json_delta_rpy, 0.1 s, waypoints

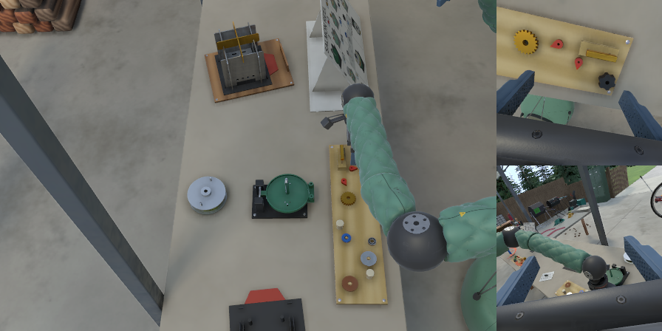R 688 -111 560, 44 89 -7, 89 -45 -12, 110. L 776 96 143, 0 0 -100, 31 -95 0, 110. Camera 589 1027 1484, 29 -47 -83, -92 -37 -10

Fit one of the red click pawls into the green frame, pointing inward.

{"right": {"position": {"x": 0.3, "y": 0.7, "z": -0.1}}, "left": {"position": {"x": -0.4, "y": 0.2, "z": -22.5}, "rotation": {"roll": -0.6, "pitch": -0.6, "yaw": -0.1}, "grip": 0.64}}
